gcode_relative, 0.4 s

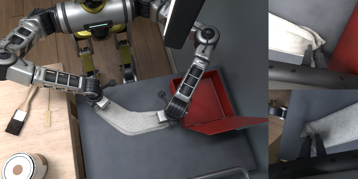R 382 -66 15, 4 3 -100, 81 58 5, 14. L 517 210 16, 1 0 -100, -3 100 0, 10. Base. Camera 650 13 943, -31 9 -95, 22 97 2

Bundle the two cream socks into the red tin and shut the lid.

T1 G91 G1 X5.7 Y4.2 Z1.2 A-0.2 B0.0 C0.0 S6.8
T2 G91 G1 X-0.1 Y-7.8 Z2.1 A0.2 B-0.1 C0.0 S4.7
